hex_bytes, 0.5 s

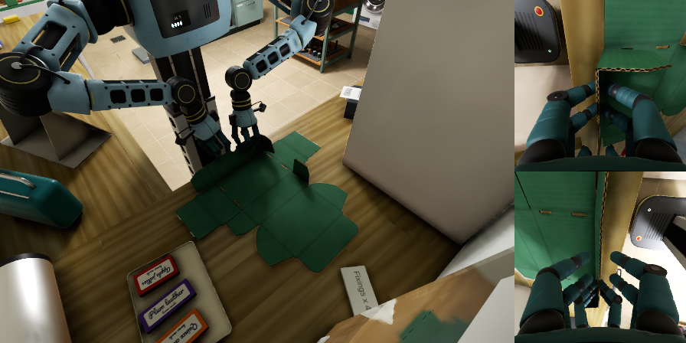R -155 574 576, 29 96 -5, -67 24 71, 25, tips 19 -20 130, 19 21 130, -19 21 130, -19 -19 129. L -73 610 632, 4 95 -31, 63 -26 -73, 0, tips 19 7 128, 19 -5 128, -19 -6 128, -19 6 128. Base. Camera 656, -5 76 65, 100 6 0

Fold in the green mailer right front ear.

C93A5474C6BF98986991E80079380D80084780880085980480079680B800800800800800800FFF800800800800800800800800800800800800800800800
